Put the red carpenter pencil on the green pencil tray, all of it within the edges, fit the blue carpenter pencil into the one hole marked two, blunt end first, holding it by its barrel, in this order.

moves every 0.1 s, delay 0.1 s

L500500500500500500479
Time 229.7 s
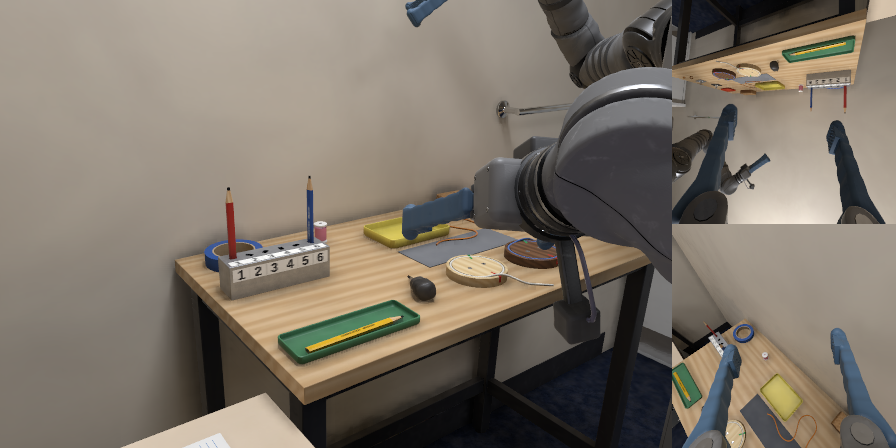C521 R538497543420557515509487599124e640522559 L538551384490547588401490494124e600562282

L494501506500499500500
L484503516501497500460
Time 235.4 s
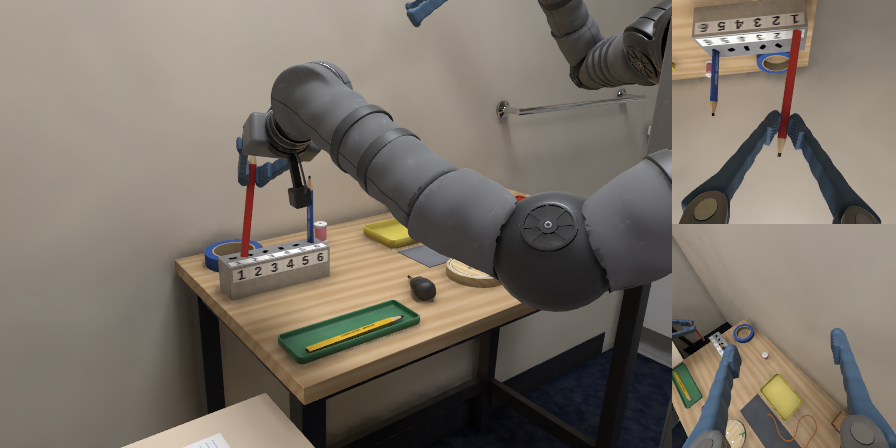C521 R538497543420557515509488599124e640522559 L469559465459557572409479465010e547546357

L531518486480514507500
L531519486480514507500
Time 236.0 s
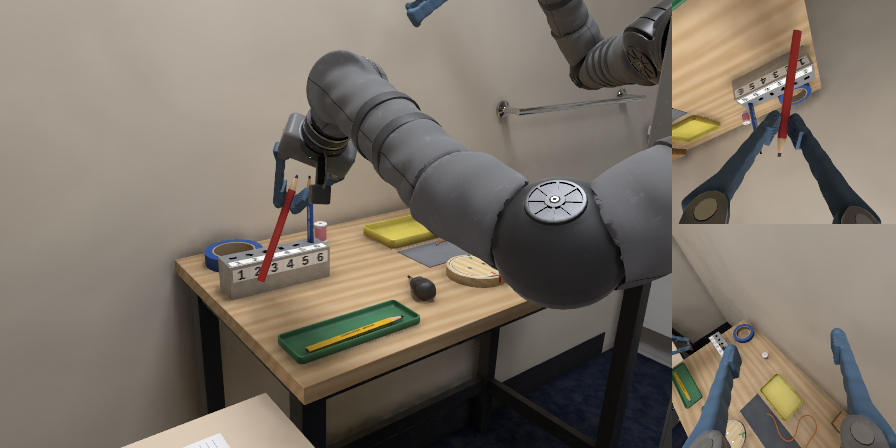C521 R538497543420557515509488599124e640522559 L485569458466575557409459499010e544540347

L528521486480514507500
L528521486479514507500
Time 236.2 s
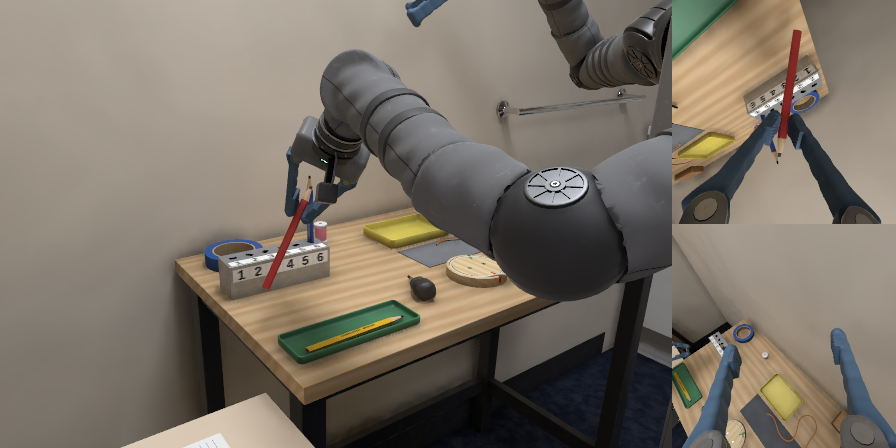C521 R538497543420557515509488599124e640522559 L490572455467579551411456511010e543537346

L528522486479514507500
L527522486479514507500
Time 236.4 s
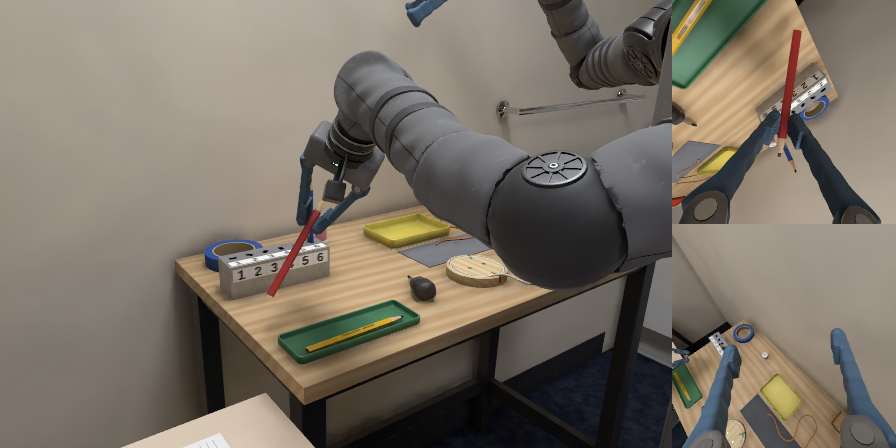C521 R538497543420557515509488599124e640522559 L495576453467583545414454523010e542534346

L526523486480514507500e493474502
L526523487480513507500
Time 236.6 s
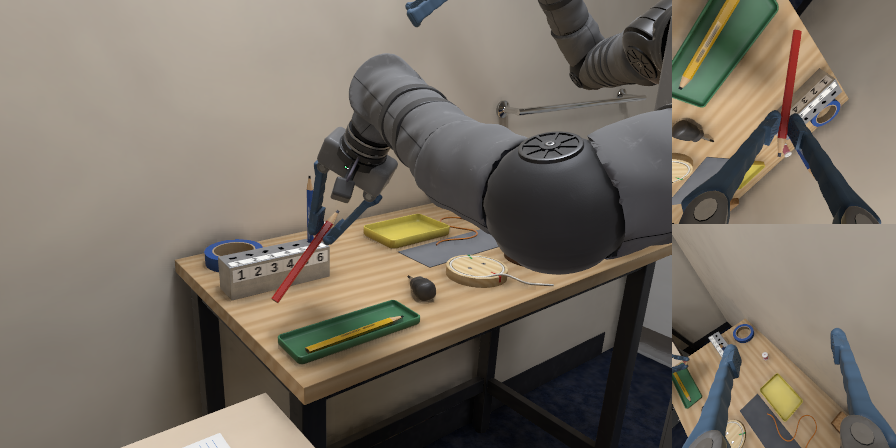C521 R538497543420558515509487599124e640522559 L498579451467586539417453532010e541533346

L525524487480513507500e493472508
L525525487480513507500e494470512
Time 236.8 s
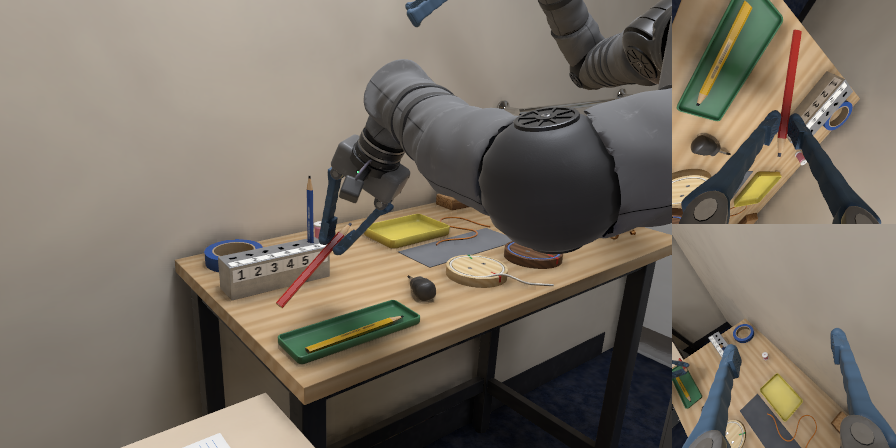C521 R538497543420558515509487599124e640522559 L502582449465588532422454543010e540529346

L523526487480514507500e495472516
L522527488480514507500e496476520
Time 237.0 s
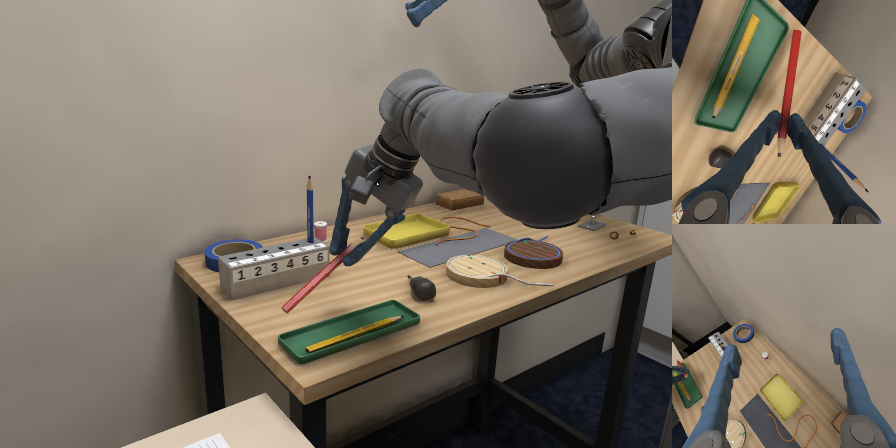C521 R538497543420558515509487599124e640522559 L506586447464590525428456553010e539524347

L520529489480514507500e497476525
L517530491481513507500e499478529
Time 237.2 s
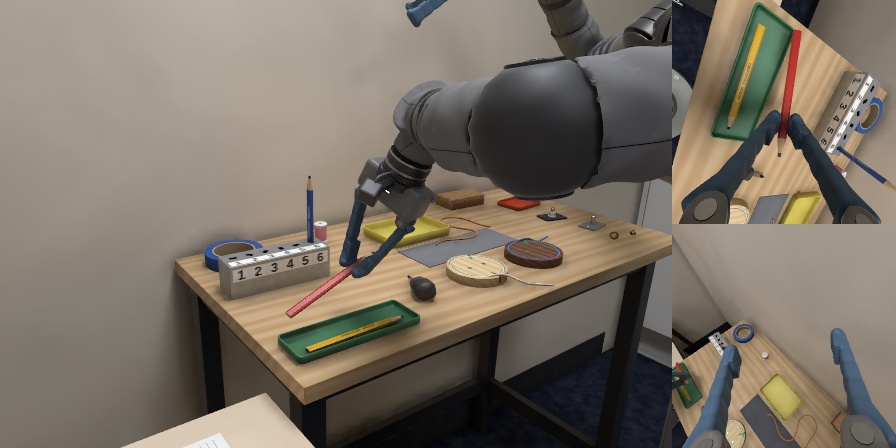C521 R538497543420558515510487599124e640522559 L509591445462591518434459563010e538520350

L512527492483511507500
L507523494486509505500
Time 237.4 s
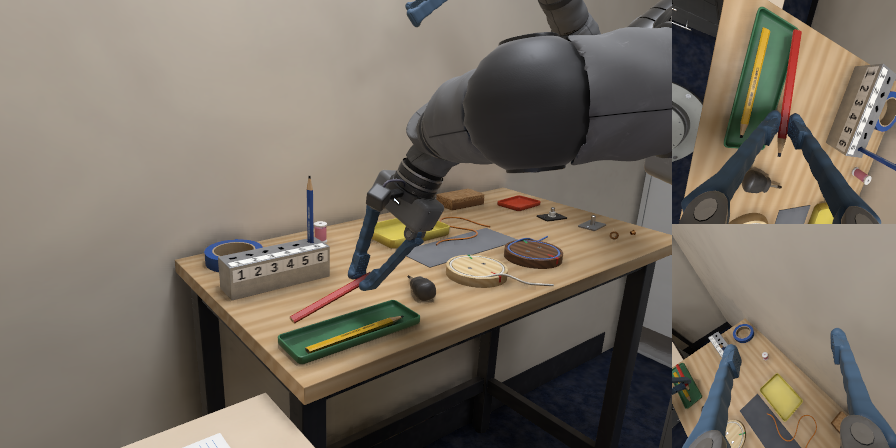C521 R538497543420558515510487599124e640522559 L512596444459590511441464572010e538516354

L503514497491506503500
L501507499
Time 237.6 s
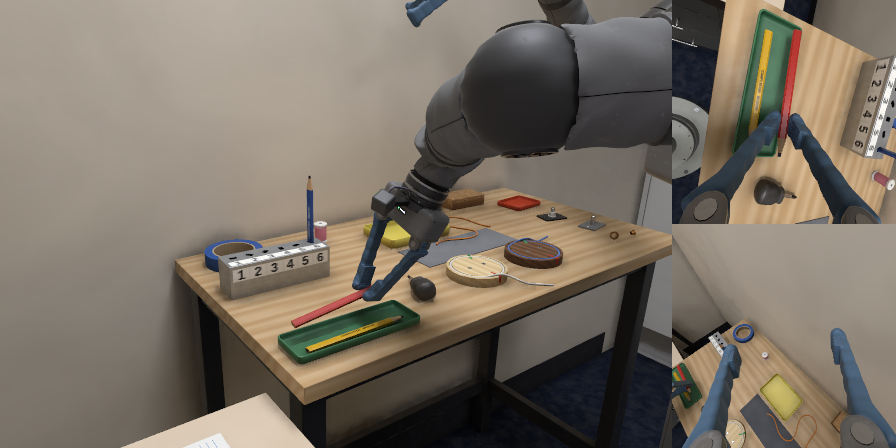C521 R538497543420558515510487599124e640522559 L513599443457590507445468577010e538514359

hold
hold
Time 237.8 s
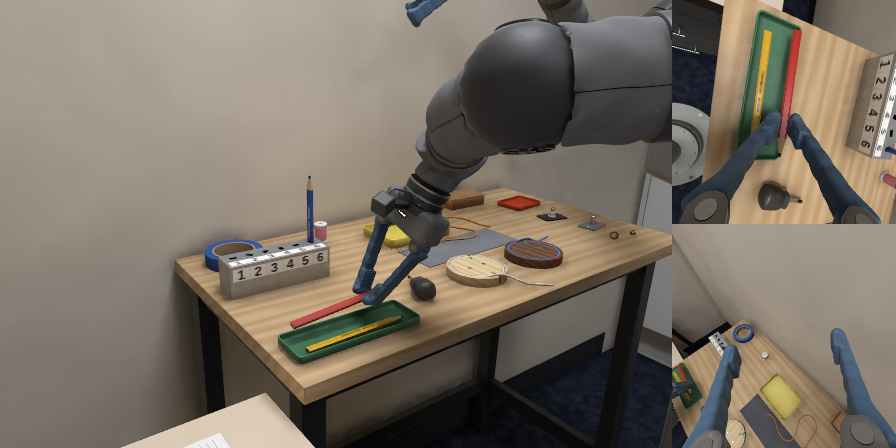C521 R538497543420558515509487599124e640522559 L513600443456590505447470579010e538514361

hold
L501508500e500500503
L501514500501499501500e501500504
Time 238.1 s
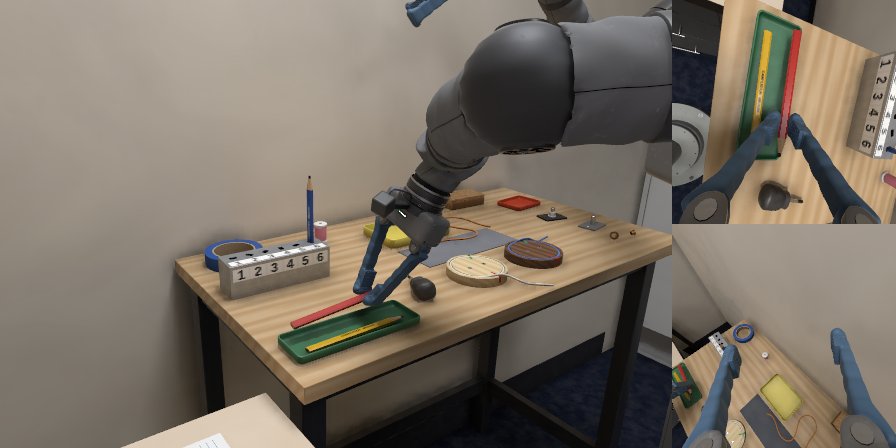C521 R538497543420558515509487599124e640522559 L513601443456590505447470579010e538514361

L501517500e501501504
L501514500501500501510
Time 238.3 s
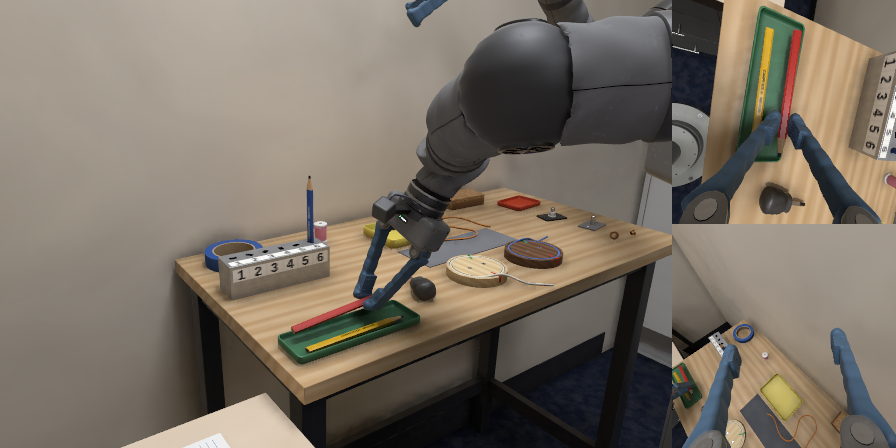C521 R538497543420558515509487599124e640522559 L514604443455589505447469579010e539514362

L501508500501500500508
hold
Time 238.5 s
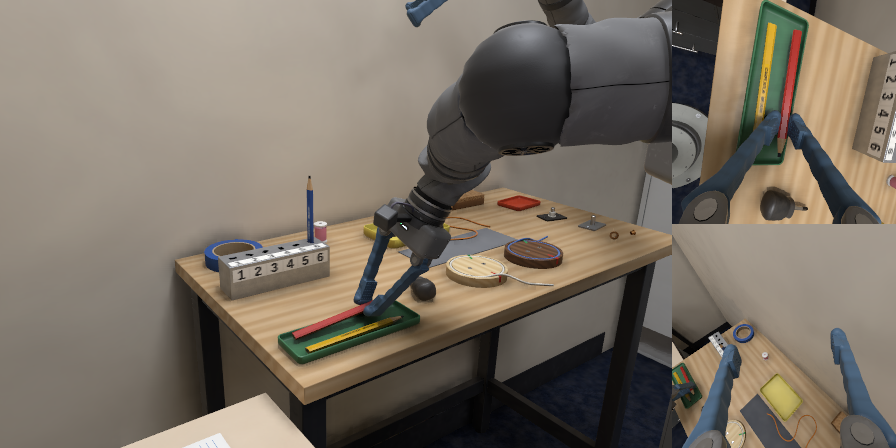C521 R538497543420557515509487599124e640522559 L514606443455589506447468579010e539515362

L500501500
hold
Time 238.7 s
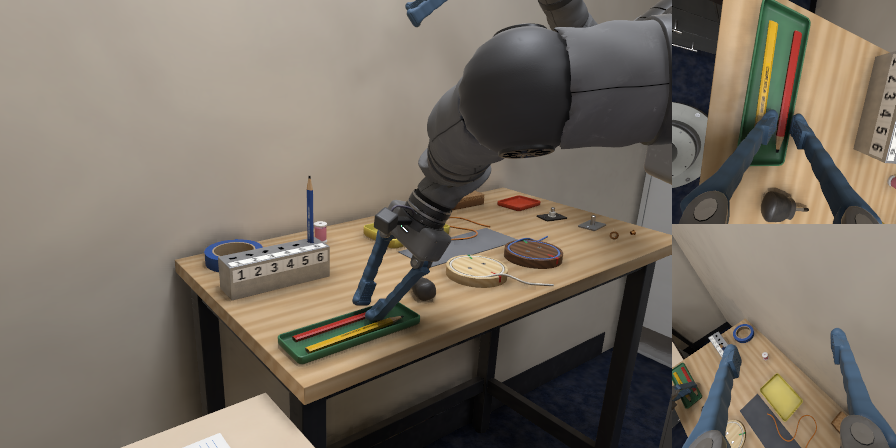C521 R538497543420557515509487599124e640522559 L514606443455589506447468578020e539515362

hold
hold
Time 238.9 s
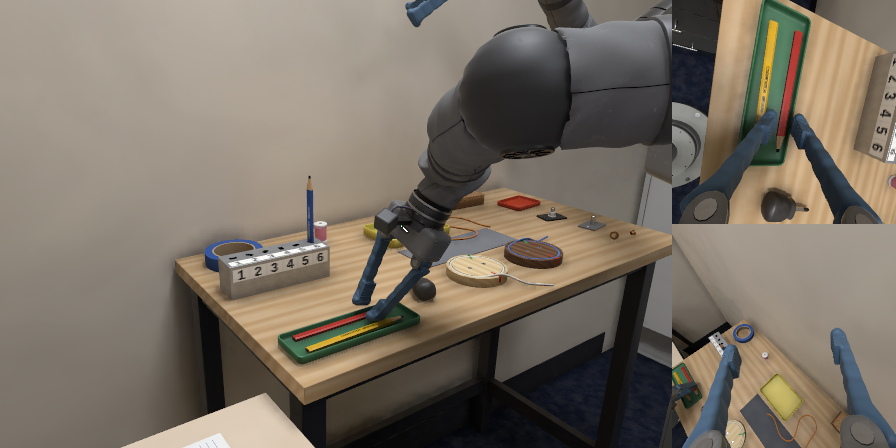C521 R538497543420557515509487599124e640522559 L514606443455589506447468578020e539515362

hold
hold
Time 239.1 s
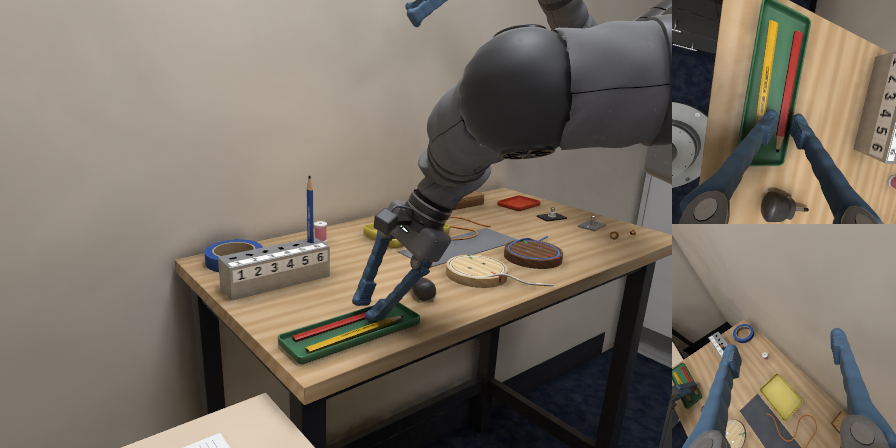C521 R538497543420557515509487599124e640522559 L514606443455589506447468578018e539515362

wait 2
R495508494498497500479 L500487500
R489516488497494500460 L500475499
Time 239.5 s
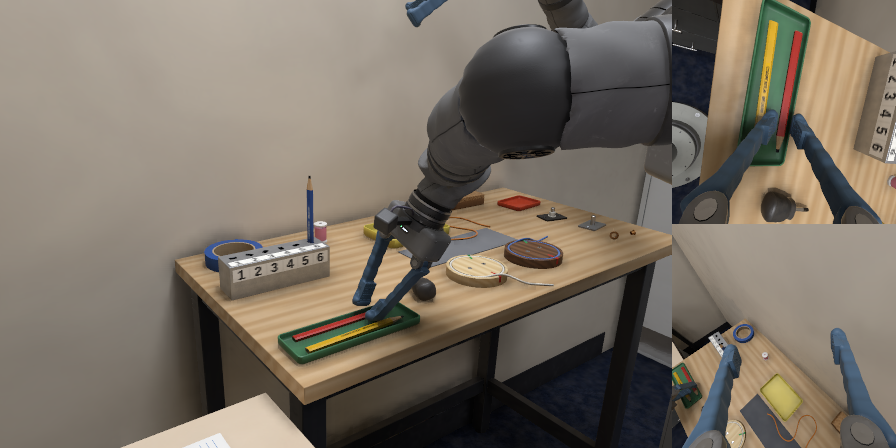C521 R538497543420557515509488599124e640522559 L514606443455589506447468578018e539515362

R482527481495489499460 L503463494
R478534476494486499460 L508459486
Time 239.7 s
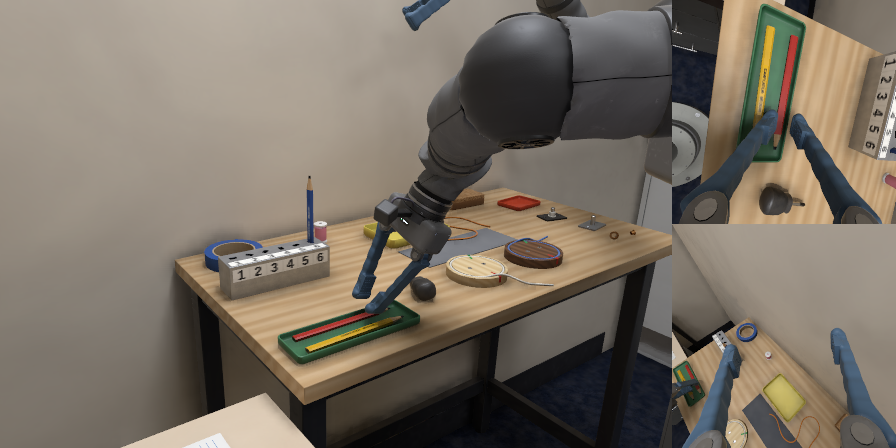C521 R536500541419558511506489599124e641523559 L514601443455589506447468578018e538513362

R475539473494484499460 L514457474
R475541471495484499460 L520457464
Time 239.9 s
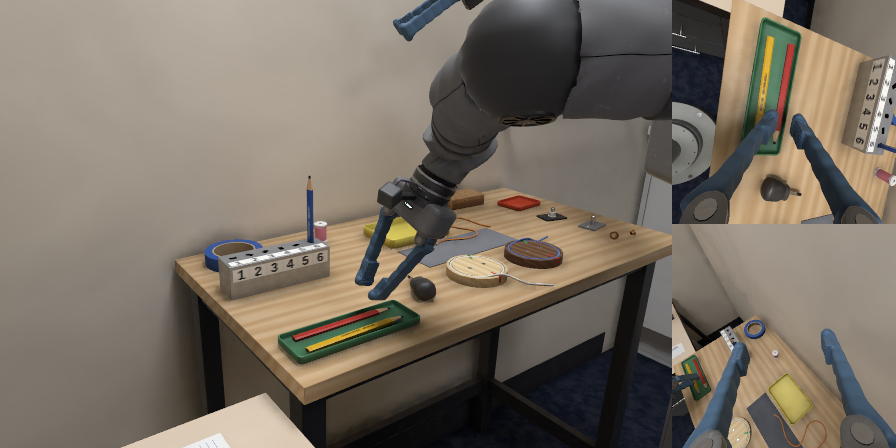C521 R531507536419559500496493600084e641526558 L516593439455589506447468578018e538505357

R474541471496483498460 L525459455
R474541470498483497460 L527463451
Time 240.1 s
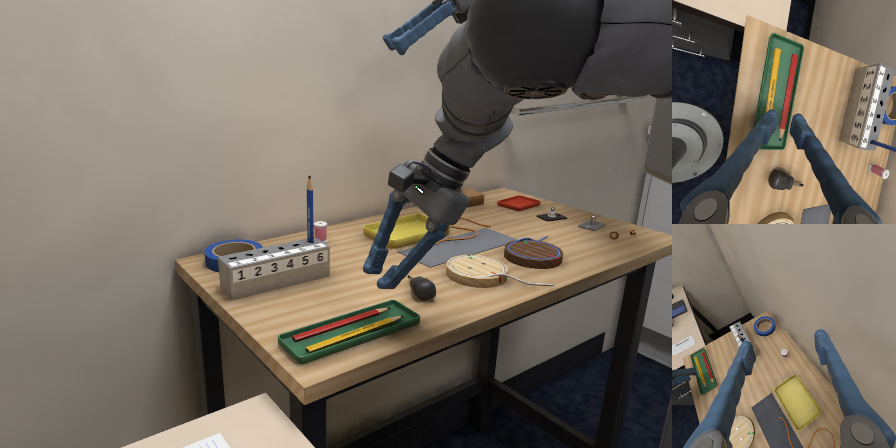C521 R527514532420560492487496599071e641528558 L519586433455589507447467578018e538499351

R474541471499483496472 L525469455
R475542471500483495500 L521477462
